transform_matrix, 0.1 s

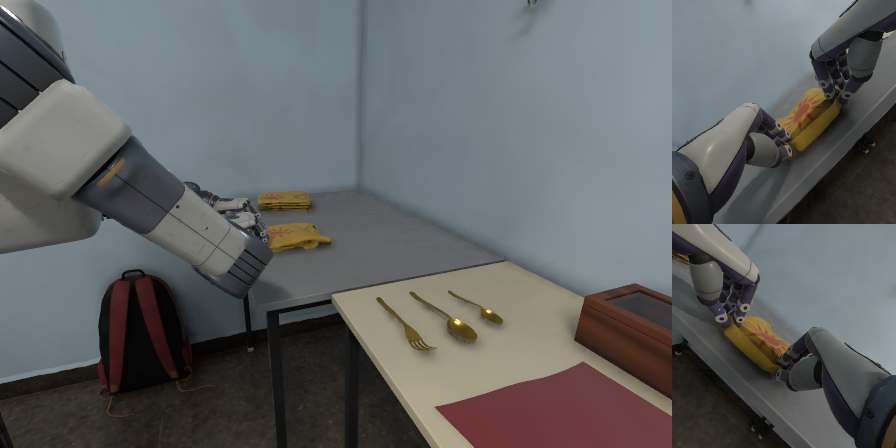R 480 211 805, 58 0 -82, 82 6 57, 0, tips 16 39 125, 21 54 127, 4 54 126, -13 47 122, -27 49 109. L 519 328 805, 46 -33 -82, -63 52 -57, 0, tips 16 -39 125, 21 -55 127, 3 -52 126, -13 -47 121, -28 -49 109. Camera 119 -618 1142, 57 76 -31, 80 -60 0
right matrix: -0.050 0.816 0.576 0.480 0.998 0.063 -0.002 0.211 -0.038 0.575 -0.817 0.805; gripper: 0.000; thumb: 0.016 0.039 0.125; index: 0.021 0.054 0.127; middle: 0.004 0.054 0.126; ring: -0.013 0.047 0.122; little: -0.027 0.049 0.109
left matrix: -0.620 -0.633 0.465 0.519 -0.784 0.522 -0.334 0.328 -0.031 -0.572 -0.820 0.805; gripper: 0.000; thumb: 0.016 -0.039 0.125; index: 0.021 -0.055 0.127; middle: 0.003 -0.052 0.126; ring: -0.013 -0.047 0.121; little: -0.028 -0.049 0.109

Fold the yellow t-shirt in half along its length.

right matrix: -0.051 0.821 0.569 0.481 0.998 0.063 -0.002 0.210 -0.038 0.568 -0.822 0.821; thumb: 0.019 0.071 0.109; index: 0.019 0.033 0.118; middle: 0.005 0.044 0.121; ring: -0.013 0.046 0.122; little: -0.028 0.049 0.109
left matrix: -0.620 -0.638 0.457 0.519 -0.784 0.522 -0.334 0.328 -0.026 -0.566 -0.824 0.820; thumb: 0.019 -0.070 0.110; index: 0.020 -0.033 0.117; middle: 0.005 -0.043 0.121; ring: -0.012 -0.048 0.122; little: -0.028 -0.050 0.109
